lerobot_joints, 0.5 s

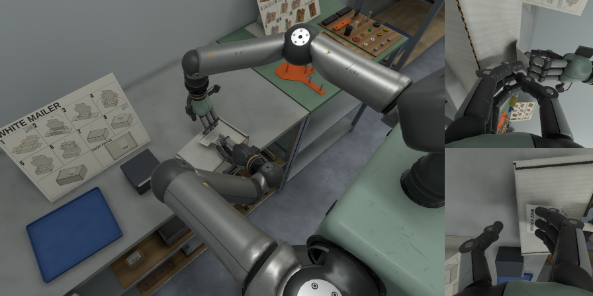R joints 100 2 -122 53 -69 26 -39, 667 -77 129, 1 0 -100, -100 -4 -1, 56, tips 0 -37 145, 23 36 147, 0 36 146, -23 37 147. L joints 85 1 -141 110 57 -94 -93, 539 -62 133, 92 -14 -36, 36 2 93, 0, tips 0 2 143, 23 -2 145, 0 -12 146, -23 0 144. Torso joints 772. Base. Camera 146 351 961, 39 -40 -83, -73 -68 -2
{"right_j1.pos": 99.7, "right_j2.pos": 2.3, "right_j3.pos": -122.3, "right_j4.pos": 53.0, "right_j5.pos": -68.9, "right_j6.pos": 26.0, "right_j7.pos": -39.3, "right_grip.pos": 44, "right_thumb_x.pos": 0.0, "right_thumb_y.pos": -37.5, "right_thumb_z.pos": 145.2, "right_index_x.pos": 23.0, "right_index_y.pos": 35.6, "right_index_z.pos": 146.6, "right_middle_x.pos": 0.0, "right_middle_y.pos": 36.1, "right_middle_z.pos": 146.4, "right_ring_x.pos": -23.0, "right_ring_y.pos": 36.8, "right_ring_z.pos": 147.2, "left_j1.pos": 84.9, "left_j2.pos": 0.6, "left_j3.pos": -140.8, "left_j4.pos": 109.6, "left_j5.pos": 56.8, "left_j6.pos": -93.9, "left_j7.pos": -93.4, "left_grip.pos": 0, "left_thumb_x.pos": 0.0, "left_thumb_y.pos": 2.1, "left_thumb_z.pos": 143.1, "left_index_x.pos": 23.0, "left_index_y.pos": -2.1, "left_index_z.pos": 145.0, "left_middle_x.pos": 0.0, "left_middle_y.pos": -12.3, "left_middle_z.pos": 146.1, "left_ring_x.pos": -23.0, "left_ring_y.pos": -0.3, "left_ring_z.pos": 144.5, "t1.pos": 772.0, "forward.pos": 0.0, "left.pos": 0.0, "turn_left.pos": 0.0}

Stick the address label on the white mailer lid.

{"right_j1.pos": 96.3, "right_j2.pos": 3.0, "right_j3.pos": -122.0, "right_j4.pos": 53.9, "right_j5.pos": -65.7, "right_j6.pos": 22.2, "right_j7.pos": -37.9, "right_grip.pos": 45, "right_thumb_x.pos": 0.0, "right_thumb_y.pos": -37.7, "right_thumb_z.pos": 145.2, "right_index_x.pos": 23.0, "right_index_y.pos": 36.0, "right_index_z.pos": 146.7, "right_middle_x.pos": 0.0, "right_middle_y.pos": 36.2, "right_middle_z.pos": 146.3, "right_ring_x.pos": -23.0, "right_ring_y.pos": 35.7, "right_ring_z.pos": 146.8, "left_j1.pos": 84.1, "left_j2.pos": 0.1, "left_j3.pos": -141.5, "left_j4.pos": 108.7, "left_j5.pos": 56.6, "left_j6.pos": -93.7, "left_j7.pos": -92.5, "left_grip.pos": 0, "left_thumb_x.pos": 0.0, "left_thumb_y.pos": -1.5, "left_thumb_z.pos": 141.0, "left_index_x.pos": 23.0, "left_index_y.pos": -2.4, "left_index_z.pos": 144.3, "left_middle_x.pos": 0.0, "left_middle_y.pos": -7.1, "left_middle_z.pos": 144.2, "left_ring_x.pos": -23.0, "left_ring_y.pos": -0.3, "left_ring_z.pos": 144.5, "t1.pos": 771.9, "forward.pos": -0.1, "left.pos": 0.0, "turn_left.pos": 0.0}
